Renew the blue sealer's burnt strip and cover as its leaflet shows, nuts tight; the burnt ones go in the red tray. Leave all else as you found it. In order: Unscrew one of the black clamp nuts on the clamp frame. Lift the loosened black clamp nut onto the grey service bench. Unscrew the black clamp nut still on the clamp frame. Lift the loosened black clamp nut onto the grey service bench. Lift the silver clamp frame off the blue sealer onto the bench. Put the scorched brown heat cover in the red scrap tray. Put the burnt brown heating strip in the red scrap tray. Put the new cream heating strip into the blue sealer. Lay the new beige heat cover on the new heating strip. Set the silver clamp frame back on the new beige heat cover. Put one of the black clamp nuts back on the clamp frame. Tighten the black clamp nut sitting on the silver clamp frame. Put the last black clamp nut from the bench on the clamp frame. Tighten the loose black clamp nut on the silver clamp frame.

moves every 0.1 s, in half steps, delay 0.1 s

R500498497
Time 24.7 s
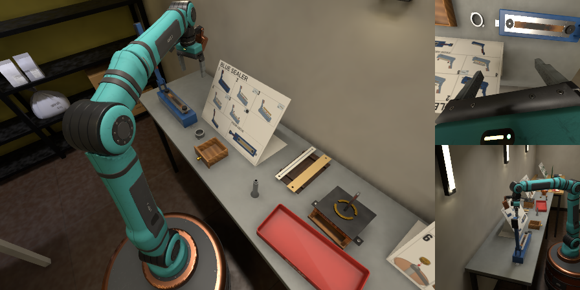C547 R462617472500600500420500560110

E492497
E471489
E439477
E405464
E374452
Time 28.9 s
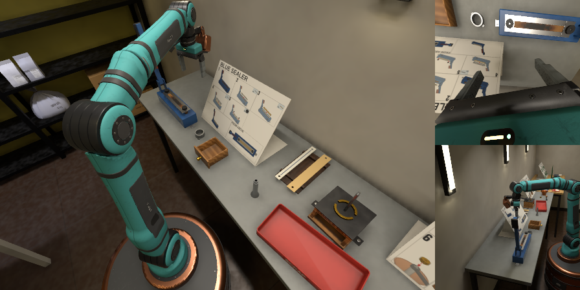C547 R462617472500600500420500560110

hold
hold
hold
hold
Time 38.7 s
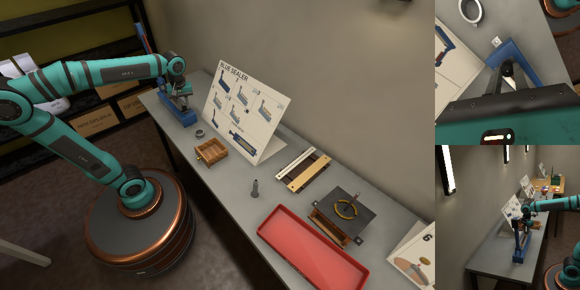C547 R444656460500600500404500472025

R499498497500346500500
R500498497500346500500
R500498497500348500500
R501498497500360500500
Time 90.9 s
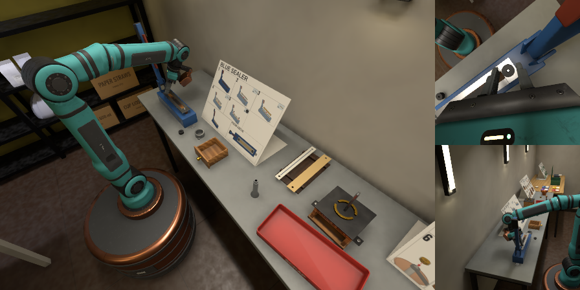C547 R414655501451587496492500600036

R503496504500662500500
R503496501502658499500
R503496501502646499500
R503496500503632500500
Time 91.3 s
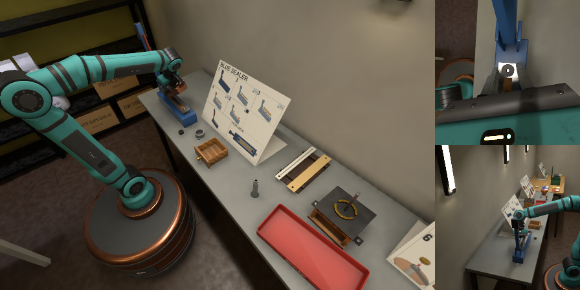C547 R415655502465587534571501571036

R503496499503620499500
R502498501503608499500
R502496499501600498500
R500496498502586498500
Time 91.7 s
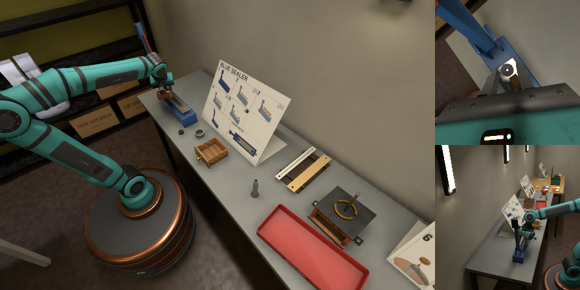C547 R415655502494587549599501511036

R500496498502560498500
hold
R500498500
R500498500
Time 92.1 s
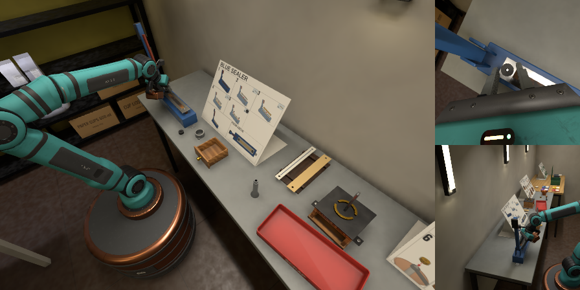C547 R415655502513587548596500473036

hold
hold
R498498499500486500464
R498498499500468500500
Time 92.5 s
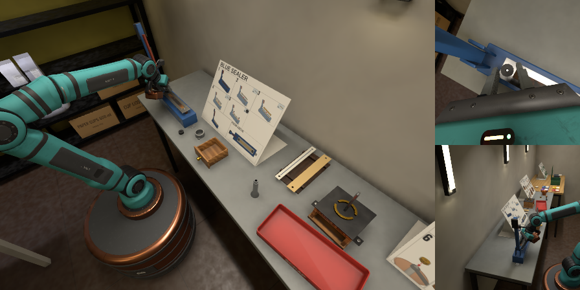C547 R415655502514587548596500472036

R498498499500444500500
R498498499500424500500
R498498498500412500500
R496498498500398500500
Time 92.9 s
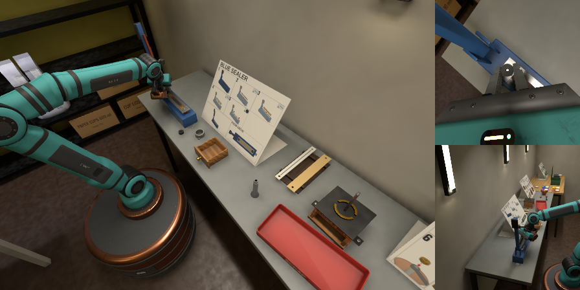C547 R415655502500587550600500500024

R496498498500384500500
R496498497500368500500
R495498496500354500500
R496500495502344501500
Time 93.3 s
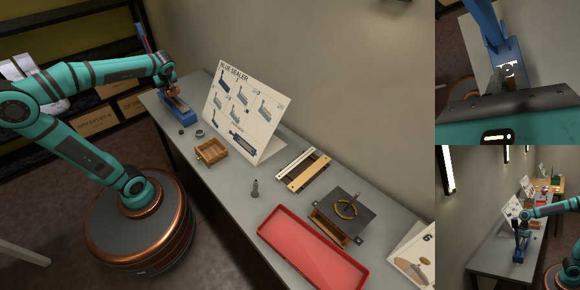C547 R415655502475587543587500550024

R495500496502338501500
R496500495501334502500
R498500495501334502500
R497500495500338502500
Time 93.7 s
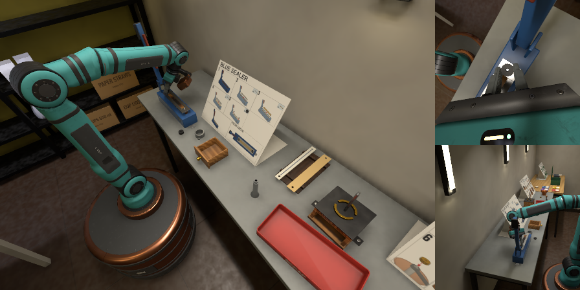C547 R415655501451587504510501600024

R498500494500350502500
R499500494499374504500
R498500495498416504500
hold
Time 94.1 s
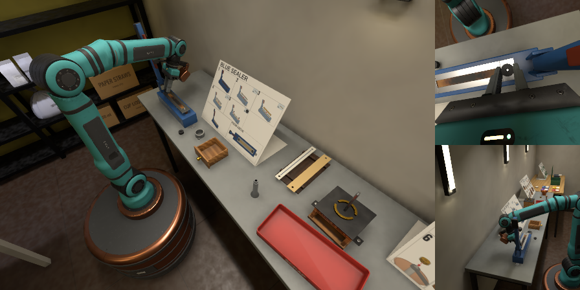C547 R415655501462587469437501578024

hold
hold
hold
hold
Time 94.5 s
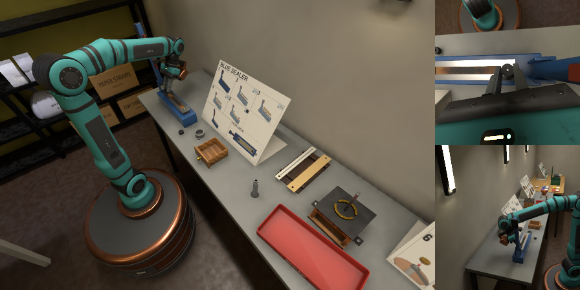C547 R415655501465587464428500570024

R499500496501514501512
R497500497500534500500
R497500497500576500500
R497498500500616500500
R497498500500646500500
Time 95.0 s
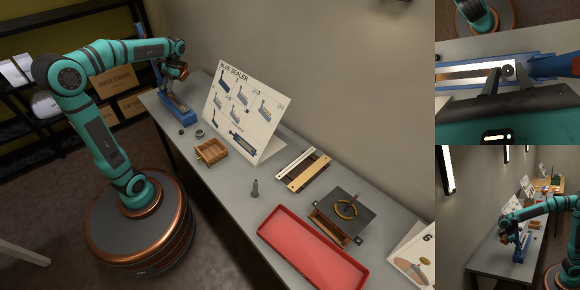C547 R414655501461587469439500579036

R499496502502660501500
R499496504502666501500
R502496504502666500500
R501496504500664500500
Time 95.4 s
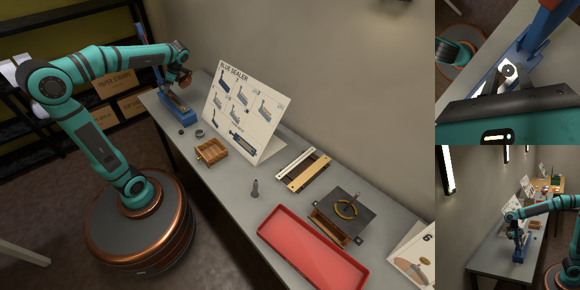C547 R414655501450587501502500600036

R501496502500658500500
R503496501502646499500
R503498500501632499500
R503498499501620498500
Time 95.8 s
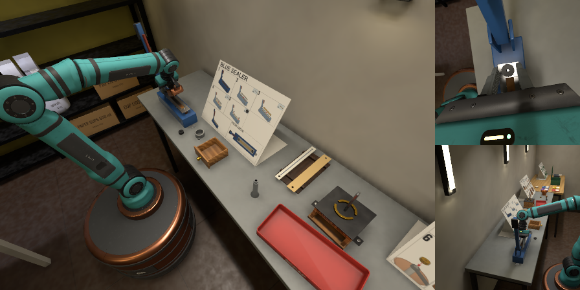C547 R414655502468587538578501563036

R503496499501608498500
R502496499502600499500
R502496498502586498500
R500496500504560498500
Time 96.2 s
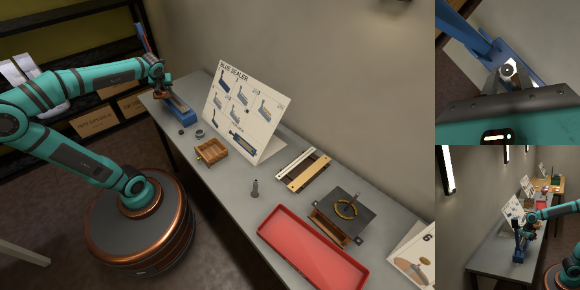C547 R415655502501587549600500498036

hold
hold
R499498498500504500500
hold
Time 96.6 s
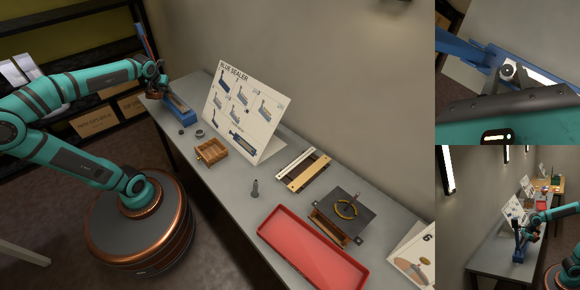C547 R415655502514586548596500472036

hold
hold
R498498499500484500464
R498498499500468500500
R498498499500444500500
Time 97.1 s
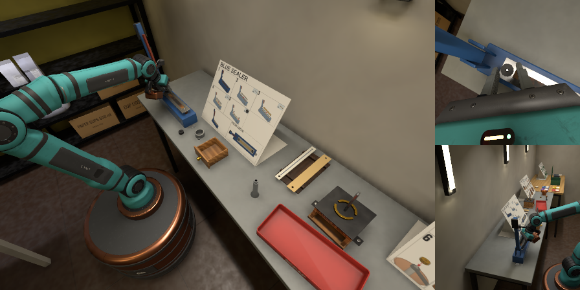C547 R415655502514587548596500473035

R498498499500424500500
R498498498500410500500
R496498498500398500500
R496498498500384500500
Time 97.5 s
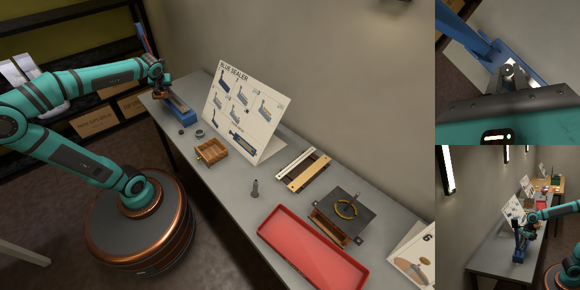C547 R415655502496587550600500507024

R496498497500370500500
R494498498501354498500
R495500497503344499500
R495500496503338500500
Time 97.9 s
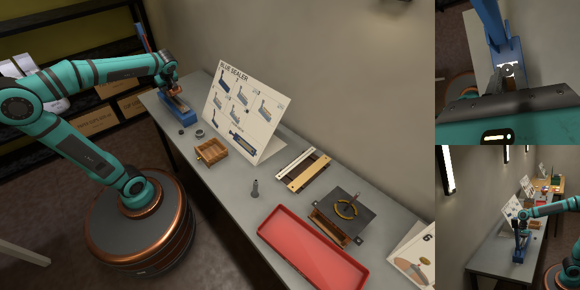C547 R415655502467587537575501566024

R496500495501334502500
R498500495501334502500
R497500495500336502500
R498500494500350504500
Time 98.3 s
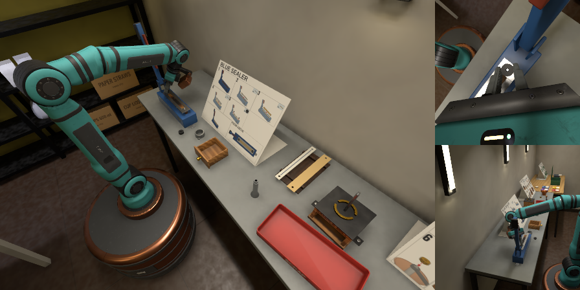C547 R415655501451587504510501600024

R498500493499376504500
R498500495500418504500
R498500496500456503500
hold
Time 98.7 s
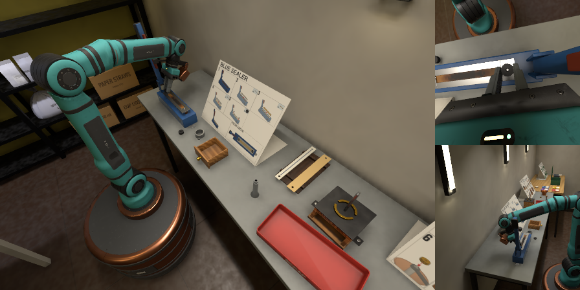C547 R415655501463587467434501575024

hold
hold
hold
R499500496499514501512
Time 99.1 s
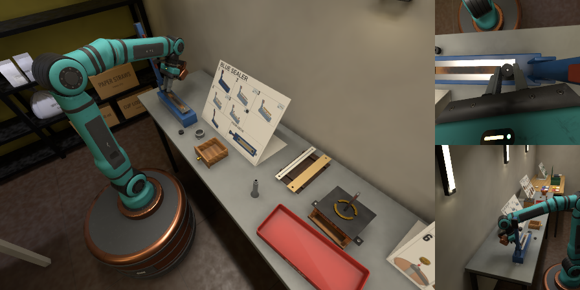C547 R415655501466587464428500570024

R497500497500536500500
R497500497500578500500
R497498500500616500500
R497496500502646501500
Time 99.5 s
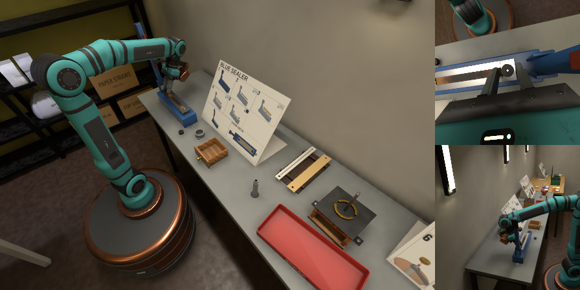C547 R414655501459587472445501584036

R499496502502660501500
R499496504502664501500
R500496504500666500500
R501496504500662500500
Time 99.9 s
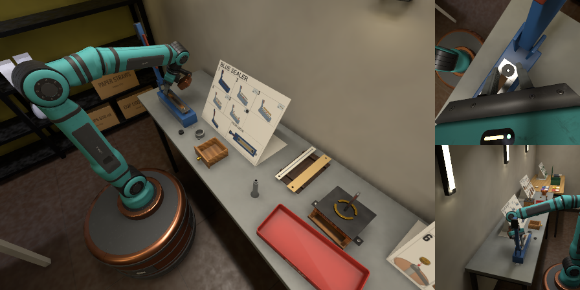C547 R414655501452587512525500597036

R503496501500658500500
R503498501502646499500
R503498500501632499500
R503498499501620498500
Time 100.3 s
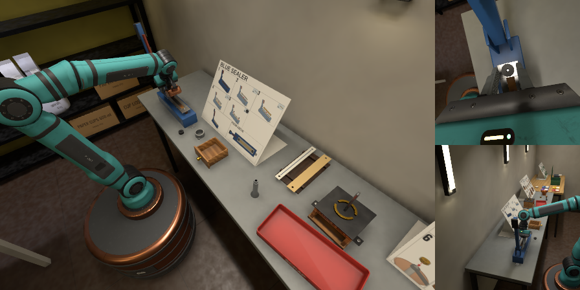C547 R415655502476587543588501548036

R503496499501608498500
R502496499502600499500
R500496498502586498500
R500496500504560498500
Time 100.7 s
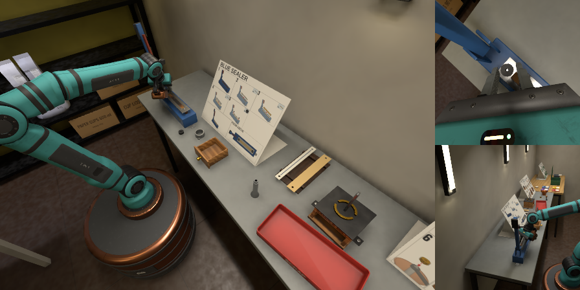C547 R415655502504587549600501492036

hold
hold
R499498498500504500500
hold
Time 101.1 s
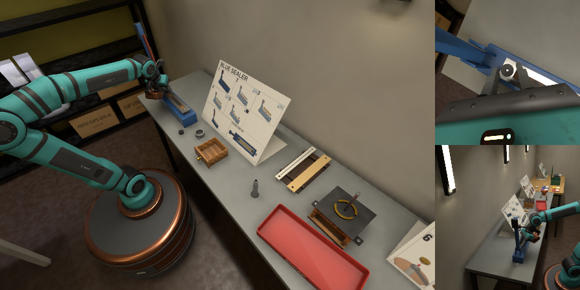C547 R415655502514586548596500472036

hold
hold
R498498499500488500464
R498498499500472500500
R498498499500448500500
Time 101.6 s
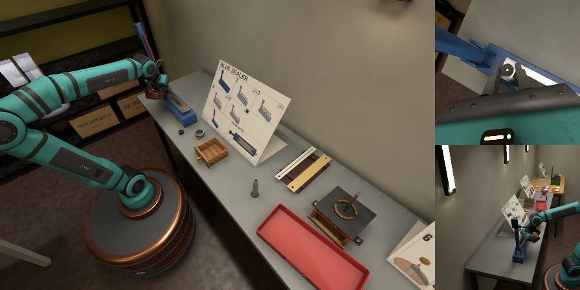C547 R415655502513587548597500474025

R498498499500428500500
R498498498500412500500
R496498498500398500500
R496498498500386498500
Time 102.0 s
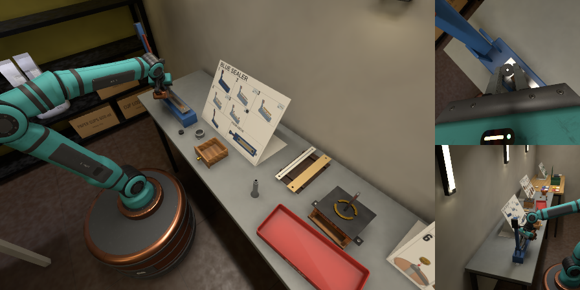C547 R415655502494587549599501511024

R496498497500374498500
R497498497503364499500
R495498497503360499500
R495500496503358500500
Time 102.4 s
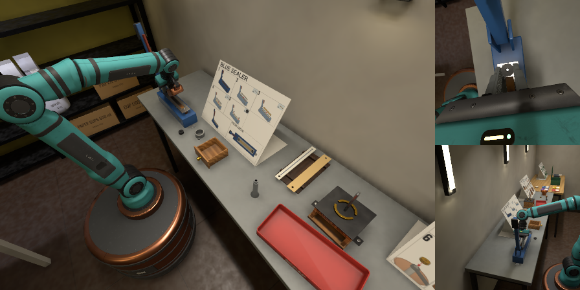C547 R415655502465587534572501570024

R496500495503358500500
R497500495503356501500
R496500495503356503500
R497500494503358504500
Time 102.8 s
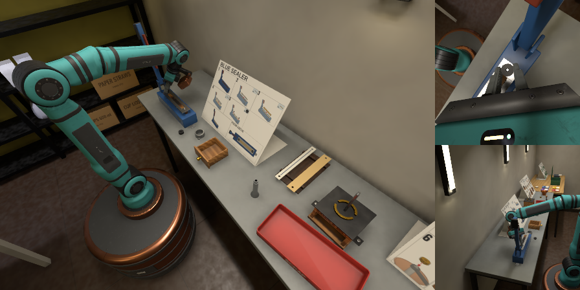C547 R415655501451587501504501600024

R498500494502368502500
R498500493501382502500
R498498495501414503500
hold
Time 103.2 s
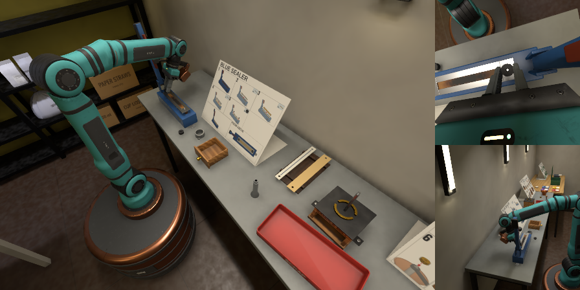C547 R415655501461587470439501579024

hold
hold
hold
hold
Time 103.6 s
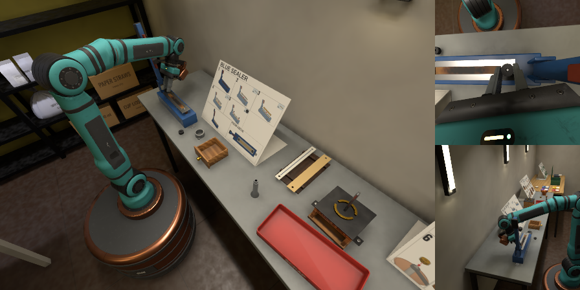C547 R415655501466587464428500570024

R499500496499514501512
R497500497499534501500
R497500497500576500500
R497498500500616500500
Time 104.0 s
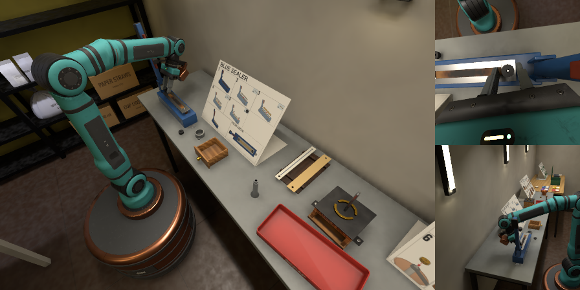C547 R414655501462586467435500576036

R497498500501646498500
R498496504502660501500
R499496504502666501500
R502496504502666500500
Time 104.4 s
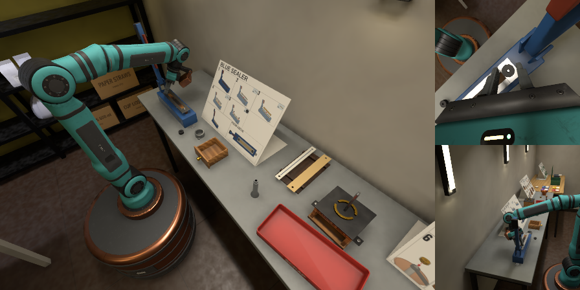C547 R414655501451587495492501600036

R503496504500664500500
R503496503500658500500
R503498501502646499500
R503498500501632499500
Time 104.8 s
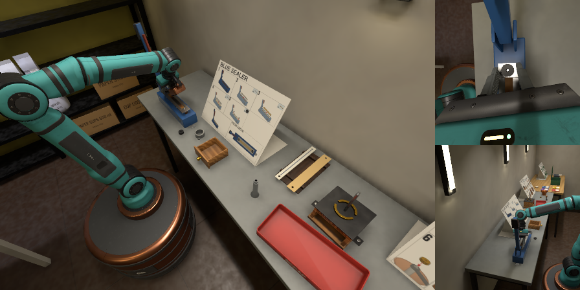C547 R415655502464587534571501571036

R503498499502620497500
R503496499501608498500
R502496499502600499500
R500496498502586498500
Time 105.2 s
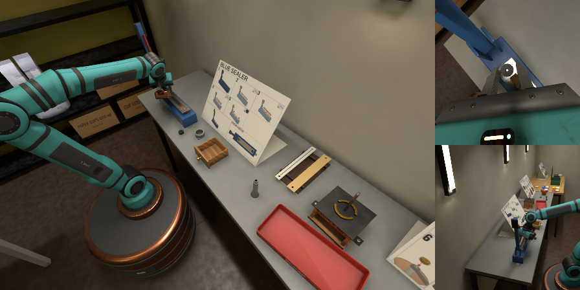C547 R415655502498587549600501504036

R500496500502560498500
hold
hold
hold
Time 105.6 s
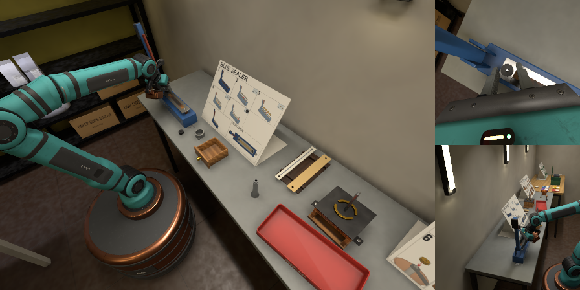C547 R415655502514587548596500472036

hold
hold
R498498499500486500464
R498498499500468500500
R498498499500444500500
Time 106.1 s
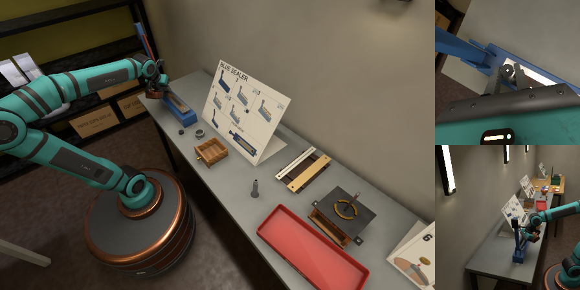C547 R415655502513587548597500474025

R498498499500424500500
R497498496500410500500
R496498496500396500500
R496498498502384500500
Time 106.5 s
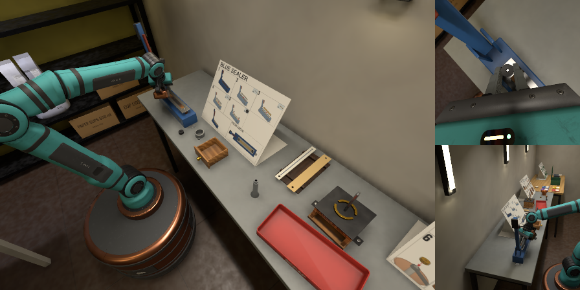C547 R415655502493587549599501513024

R496498497502370498500
R495498496503356499500
R496498495503344499500
R497498495503336500500
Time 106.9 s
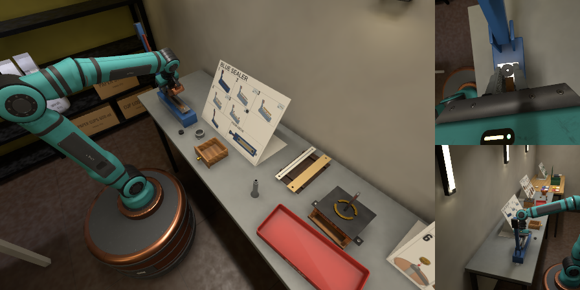C547 R415655502463587533568501573024

R498498494503334500500
R497498493503334501500
R499498494503338504500
R498498494502352504500
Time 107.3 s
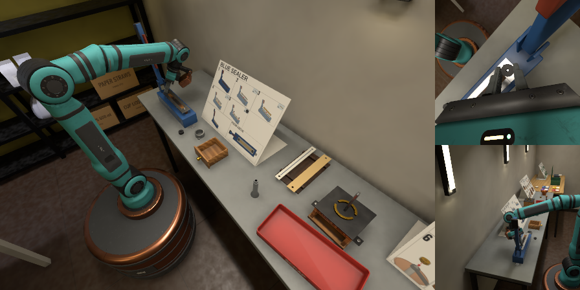C547 R414655501452587493487501599024

R499498494501376504500
R500498496501418503500
R498498496501456503500
hold
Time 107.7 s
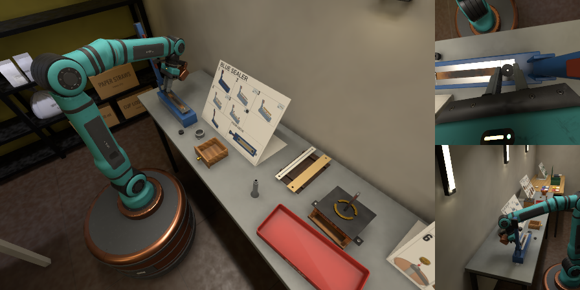C547 R415655501465587465431501573024

hold
hold
hold
R499500496501514501512
R497500497501534501500
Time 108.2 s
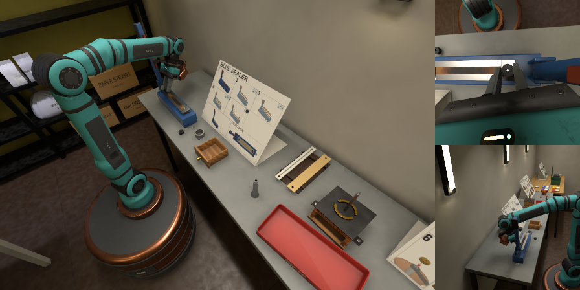C547 R415655501466587464428501570024

R497500497501576501500
R499498501500616500500
R499498502500646500500
R498496504500660500500
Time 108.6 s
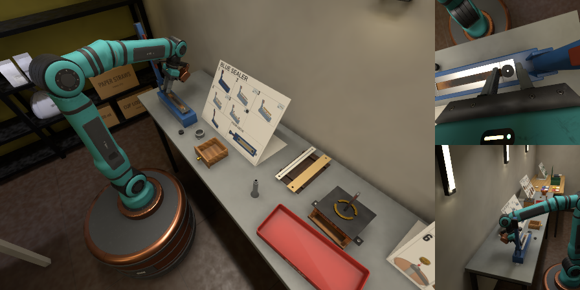C547 R414655501456587476452500588036

R499496504500666500500
R500496504502666500500
R503496504502664500500
R503496501502658499500
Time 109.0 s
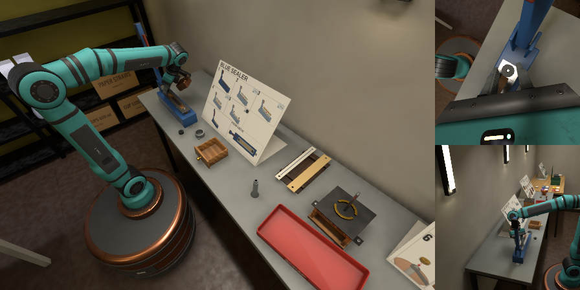C547 R414655501454587517535501594036

R503496501502646499500
R503498500503632500500
R503498499503620499500
R503498499503608499500
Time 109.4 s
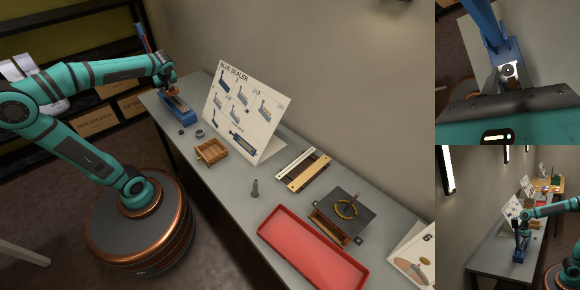C547 R415655502480587545592501540036

R502496499501600498500
R500496498502586498500
R500494500502560498500
hold
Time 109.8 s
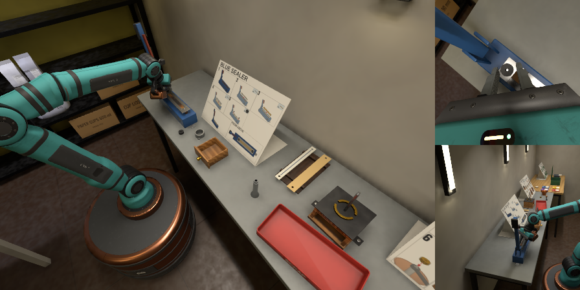C547 R415655502504587549600500492036

hold
hold
hold
hold
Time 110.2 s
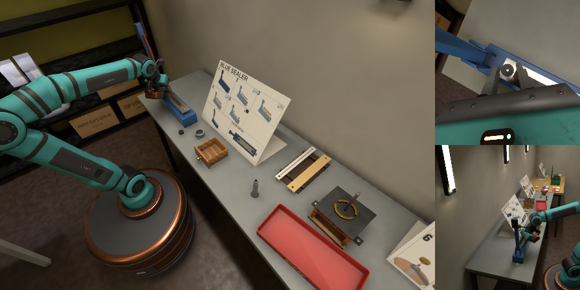C547 R415655502514587548596500472036

R499498498500486500464
R498500499500468500500
R498500499500444500500
R498500499500424500500
